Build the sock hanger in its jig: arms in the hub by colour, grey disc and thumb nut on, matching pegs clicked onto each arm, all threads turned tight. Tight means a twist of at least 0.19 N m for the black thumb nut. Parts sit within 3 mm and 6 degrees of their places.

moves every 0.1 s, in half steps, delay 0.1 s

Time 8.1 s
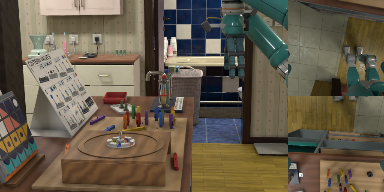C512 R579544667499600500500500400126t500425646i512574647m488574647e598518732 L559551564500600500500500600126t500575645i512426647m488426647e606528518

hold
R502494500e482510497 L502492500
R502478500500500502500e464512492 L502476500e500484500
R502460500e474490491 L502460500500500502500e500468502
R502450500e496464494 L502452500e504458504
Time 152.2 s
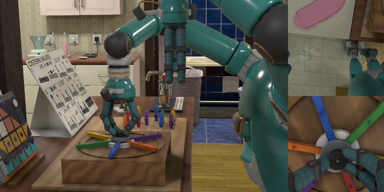C512 R484591556500600500409500541016t500483644i512517645m488516646e517520622 L516540486500600500505500600126t500575645i512426647m488426647e555518434

R498500496500562500500e508486490
R498500498498558500500
R498500498500536500500
R498500498500514500500
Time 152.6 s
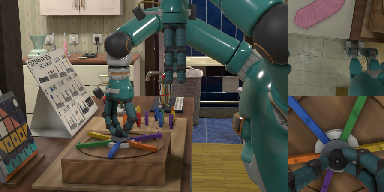C512 R484591556500600500432500574016t500483644i512516645m488517646e519518621 L516540486500600500505500600126t500575645i512426647m488426647e555518434

hold
hold
R498500498500520500500
R498500498500542500500
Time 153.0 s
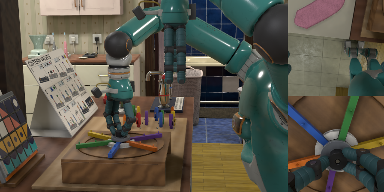C512 R484591556500600500437500578016t500483644i512516645m488517646e519518620 L516539486500600500505500600126t500575645i512426647m488426647e555518434

R496500498500550500500e508486492
R496500498500546502500
R498500498500530502500t500523489i500482493m500481492
hold
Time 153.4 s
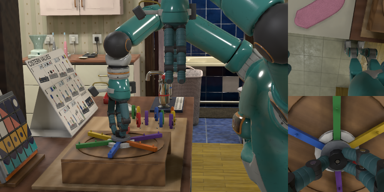C512 R484591556500600500465500594016t500484644i512516645m488517646e520515619 L516539486500600500505500600126t500575645i512426647m488426647e556518434

hold
R498500500498514500500
R498500500500528500500
R498500500500532500500
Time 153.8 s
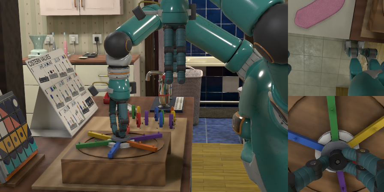C512 R483591556500600500473500596016t500484644i512516645m488517646e520515619 L516540486500600500505500600126t500575645i512426647m488426647e555518434

R498500500500530500500
R498500500500520500500t500522489i500484493
hold
hold
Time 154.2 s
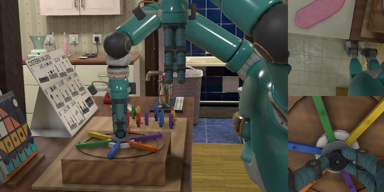C512 R483591556500600500492500600016t500484644i512516645m488517646e521514618 L516540486500600500505500600126t500575645i512426647m488426647e556518434

R500498500t500517493i500488496m500485495
Rt500506498i500496499m500495499
Rt500499500i500501500m500501500
R500494500t500498500i500502500m500502500
R500478500t500497500i500503500m500502500
R500462506t500497500i500504500m500503500e514482507
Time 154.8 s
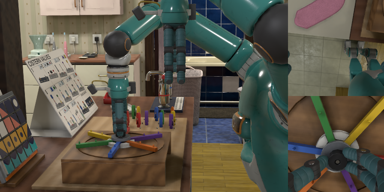C512 R483590556500600500493500600021t500481645i512518646m488520647e521514618 L516540486500600500505500600126t500575645i512426647m488426647e555518434

R499468534500494500500t500493500i500508500m500507499e515482529
R499482566500484500500t500493501m500506500e515490557
R498494598500478500500e518498585
R499502618500474498500m500502500e522506601
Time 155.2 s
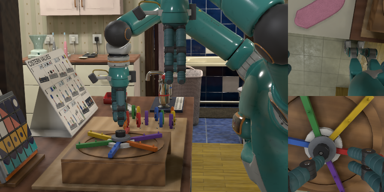C512 R483584565500600500485500599034t500474645i512525646m488526647e524511624 L516540486500600501505499600126t500575645i512426647m488426647e555518434

R499506626500472498500i500501501e527512605
R497510626500472500500t500499500e530518601
R497512626500472500500e536522595
R499514624500472498500e540524586
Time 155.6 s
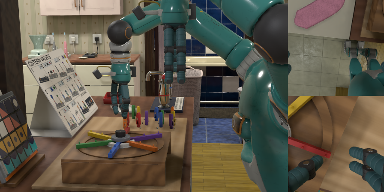C512 R482585592499600499466500594037t500472646i512527647m488527646e530513646 L516540486500600501505499600126t500575645i512426647m488426647e555518434

R499516624502472498500
R497516624502472500500
R497518624500472500500
R499520622500472500500e545528560
